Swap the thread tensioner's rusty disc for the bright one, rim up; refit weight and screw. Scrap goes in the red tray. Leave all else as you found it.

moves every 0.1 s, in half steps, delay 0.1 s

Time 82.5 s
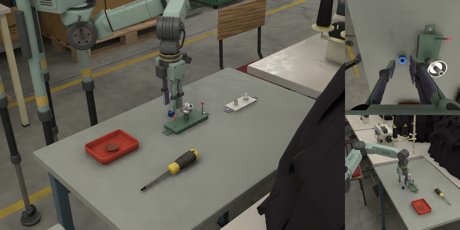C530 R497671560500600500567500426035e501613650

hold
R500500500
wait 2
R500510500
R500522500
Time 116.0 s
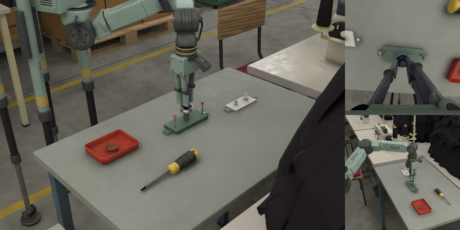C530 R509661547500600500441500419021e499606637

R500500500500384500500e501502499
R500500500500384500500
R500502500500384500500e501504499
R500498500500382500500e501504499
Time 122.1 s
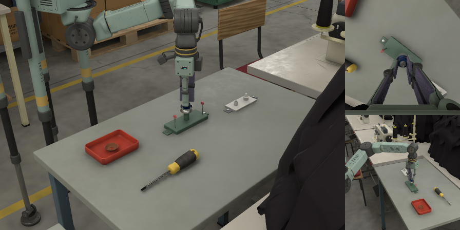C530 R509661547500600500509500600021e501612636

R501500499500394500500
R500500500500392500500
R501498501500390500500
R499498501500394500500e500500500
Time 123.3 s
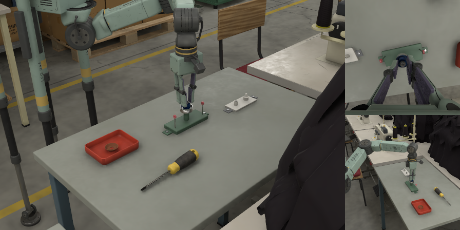C530 R510661547500600500417500444021e500607637

R499500501500474500500
hold
hold
hold
R500500500500500500487
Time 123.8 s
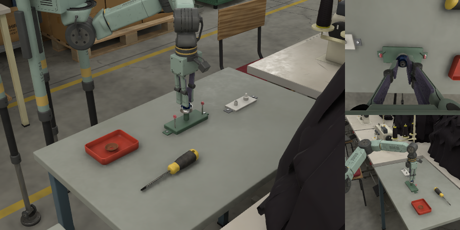C530 R509661547500600500428500431021e499606637

hold
hold
hold
hold
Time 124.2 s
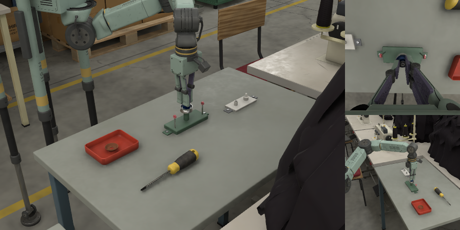C530 R509661547500600500428500431013e499606637

hold
hold
hold
R500500500500514500500
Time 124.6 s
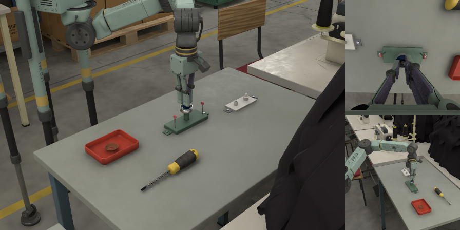C530 R510661547500600500428500431012e499606637

R500500500501536499500
R500500500501564499500
R500500500500588500500
R500500500500604500500
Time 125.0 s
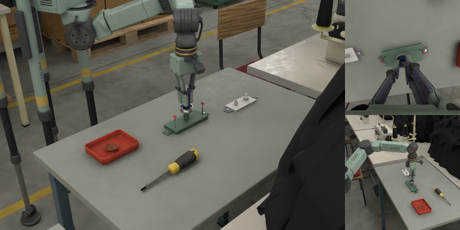C530 R510661547500600500410500457012e500608636

R500500500500608500500
R500500500501610501500
R500500500501610501500
R500500500500608500500
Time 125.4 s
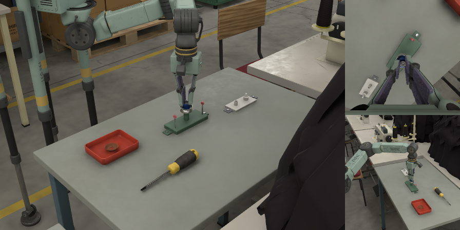C530 R510661547500600500406500533012e501613636

R500500500500608500500
R500500500500610500500
R500500500500610500500
R500500500500594500500e499494499
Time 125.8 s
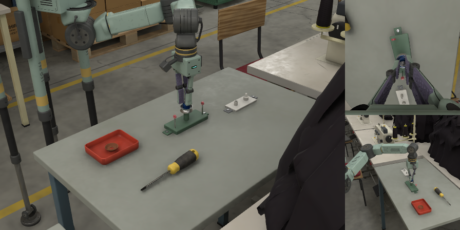C530 R509661547500600500456500590012e503617635

R500500500500568500500
R500500500500546500500
R500500500500538500500
R500500500500536500500
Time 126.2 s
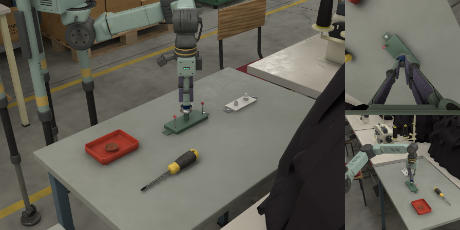C530 R509661547500600500501500600012e502617635

R500500500500536500500
R500500500501552501500
R500500500500580500500e501504496
R500500500500586500500e497488503
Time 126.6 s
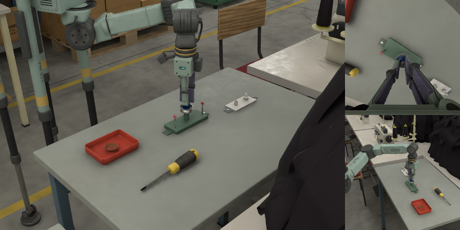C530 R509661547500600500534500594012e503618635

R500500500500566500500e496482502
R500500500500546500500
R500500500500500500500
hold
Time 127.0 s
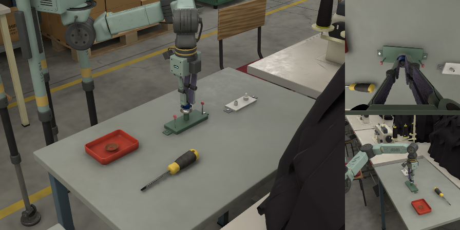C530 R509661547500600500570500571012e502616635

hold
hold
hold
R500500500500500500510
hold
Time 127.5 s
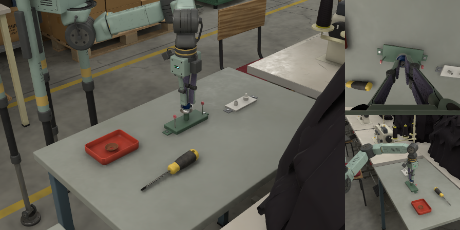C530 R509661547500600500564500577012e502616635

hold
hold
hold
R500494500
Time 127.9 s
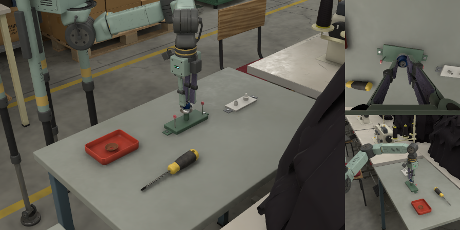C530 R509661547500600500564500577022e502616635

R500482500
R500470494500488500500
R500464489499470499503
R499472477498442496500
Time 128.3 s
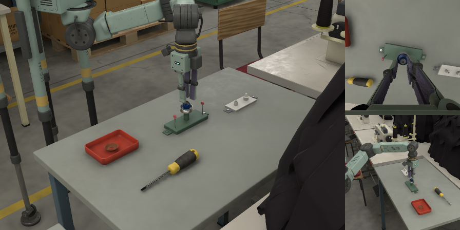C530 R509657546500600500559500581022e502614635

R500488467498418493506
R500502459497400492500
R501506460498396490500
R500504462501396490500
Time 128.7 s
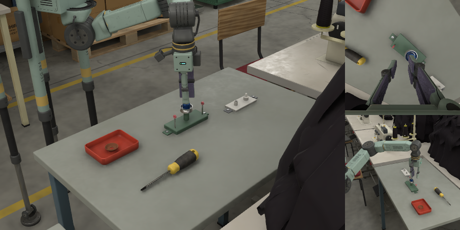C530 R509655539505600500504500600028e500609629

R500502459502394491505
R498504460502396491500
R500508462504396493504
R500510462505396494500
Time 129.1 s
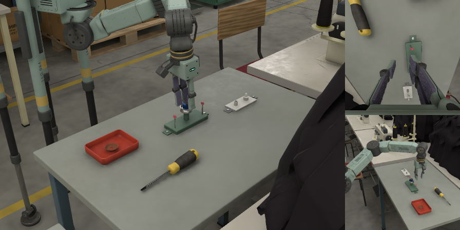C530 R509656531508599508435499576034e496605617

R498510460508394494503
R498508460510394495500
R497508459508394497500
R498508460507394498500
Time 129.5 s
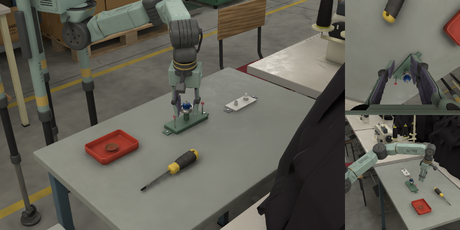C530 R509657523501598518401499511039e490606602

R498508460508396500505
R498506460509396502500
R497506459507394504504
R498508458506396505500
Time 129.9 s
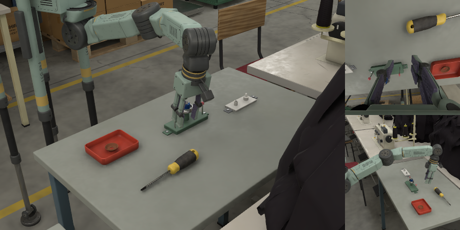C530 R508659515485597519420500440045e482612586

R498508458505396507503
R498508458503396506500
R501506457502396507500
R501504457500396508500
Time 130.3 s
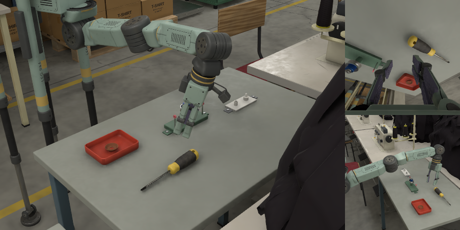C530 R508660506471596505481500402049e474619575

R500506456499396507504
R501504460496400507500
R500502465496412507500
R500502473496432507500
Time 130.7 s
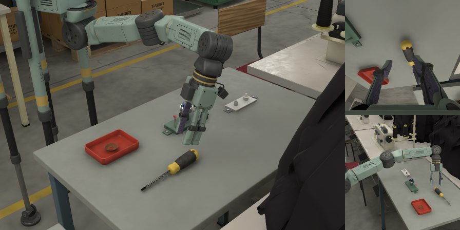C530 R508662498470594482551500414053e484618586

R501502482497456503500
R502500491497476500500
R501500496497490500500
hold
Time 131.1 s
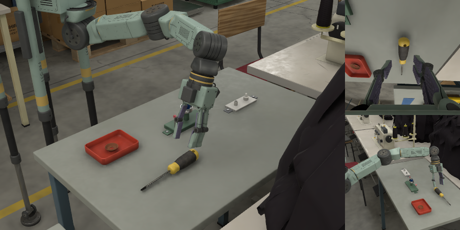C530 R508662494475593473573500432053e488616593

hold
hold
R500508500500502500500
R500518500500504500495
R501538499500506500500
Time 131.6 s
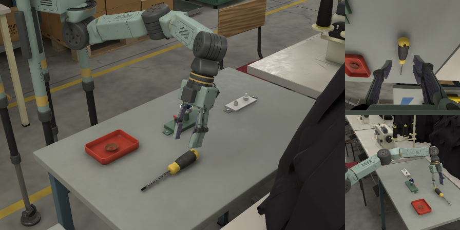C530 R508662494475593472573500432053e489616594

R503552497500508500500
R501556499
R500546500500504500500
R500532500
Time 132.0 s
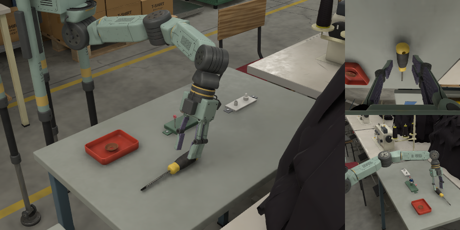C530 R508672494473593473570500429048e490621593

R500522500
hold
R500504500
hold
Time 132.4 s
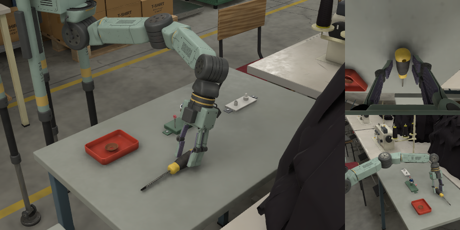C530 R508677494473593474569500428048e491623593

R500500500500500500460
R500500500500500500460
R500500500500500500460
R500500500500500500460
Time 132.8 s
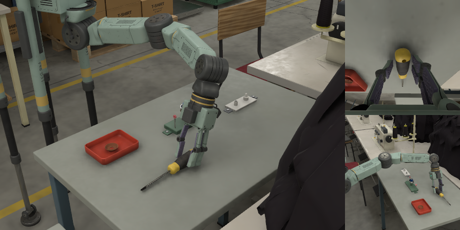C530 R508677494473593474569500428044e490623593

R500500500500500500463
hold
hold
hold
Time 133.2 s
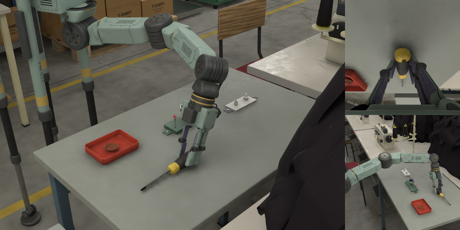C530 R508677494473593474569500428033e490623593

hold
hold
R500488500
R500474500
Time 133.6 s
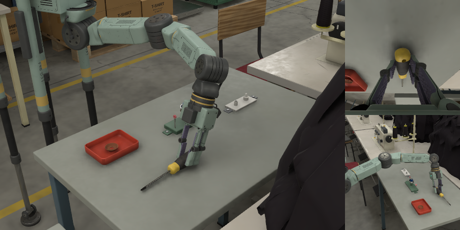C530 R508677494473593474569500428032e490623593

R500448503
R500426508503502497500
R500406524512512487500
R497394541520526475500
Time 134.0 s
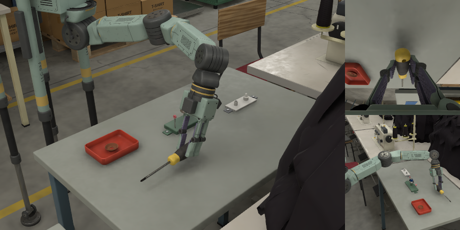C530 R509668494474593474569500428032e489619593

R495394555527538465500
R497392568529544456500
R497398574529544451500
R500406576525544449500e484418550
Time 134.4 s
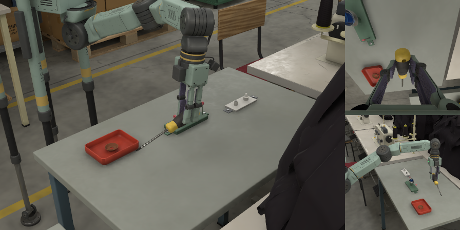C530 R508646505493600494550499413032e482603591

R502412575521546448500e500434568
R501420572516546447500e517460576
R500426571512546443500e529476587
R500434571506546443500e533490593
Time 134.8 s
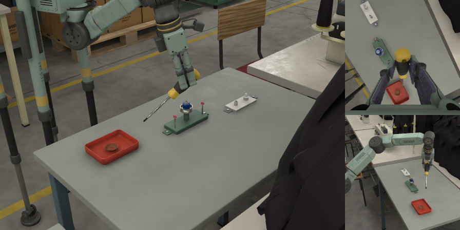C530 R508628520530595505520499402032e482589604

R499446569502544445500e539504599
R500456568498544446500e545526599
R500466568494544445500e544534611
R500476568489544447500e533534626
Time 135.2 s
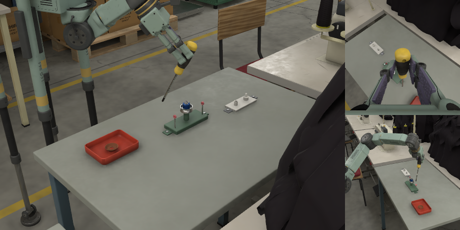C530 R507616534565576491487499401032e489590625

R498490561485542451500e532552622
R496502548486536460500e528564605
R498514531491522475500e518550569
R498520514
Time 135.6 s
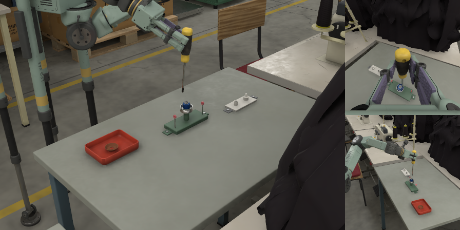C530 R507613546580547463458499409032e496600649

R499516504
hold
hold
hold
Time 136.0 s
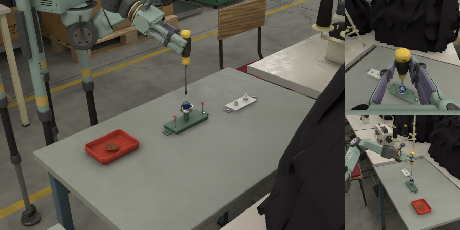C530 R507616548581543460455500410032e497603653

hold
R500508500500498500500
R499518499500496500500
R500522497500496497500
R500520497499496499500
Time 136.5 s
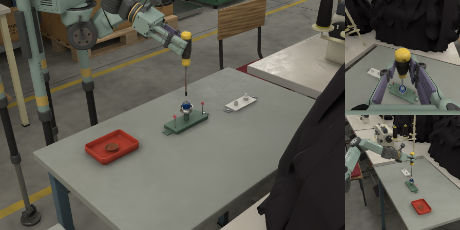C530 R507618548581544461457500410032e497603652

R500518500
R500514500
R500512500
R500510500
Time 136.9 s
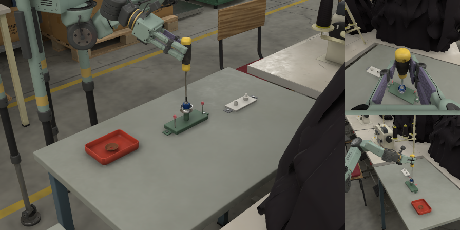C530 R507621548582543462458500409032e498604651

R500510500501500501500
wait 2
R503504500
R503498500
R501496501
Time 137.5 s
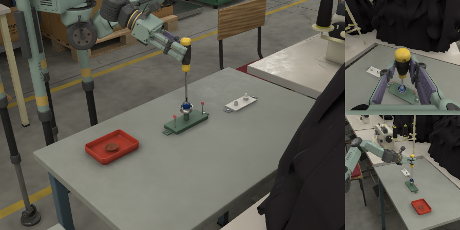C530 R507621548582542462458500409032e498604651

R497496503
R497496503
hold
hold
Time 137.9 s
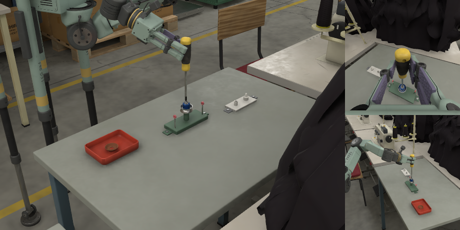C530 R506621548582543462458500409032e498604651

hold
R501500499
R501502499
R501504499
R500504500
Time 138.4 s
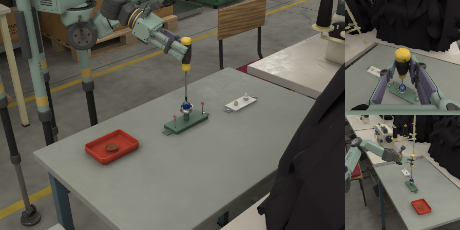C530 R507621548582543462458500409032e498604651

R500504500
R500506500
R500506500
R500504500
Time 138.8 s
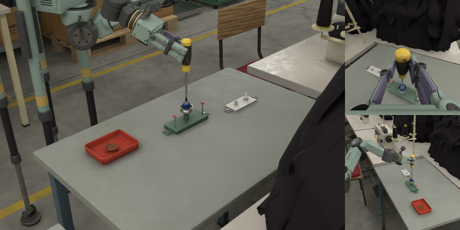C530 R507622548582543462458500409032e498604651

hold
R501504499
R501504499500500500500
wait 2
R503504500500506500500
R503504500500514500500
R503504503500522500500
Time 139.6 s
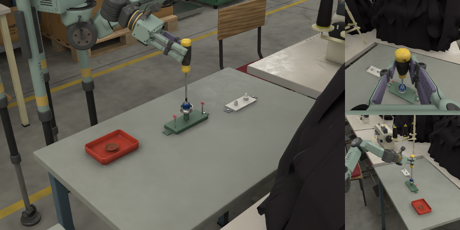C530 R507622548582543462457500410032e498605652

R503504503500526500500
R503504503500528500500
R504504501500528500500
R503504500501526499500
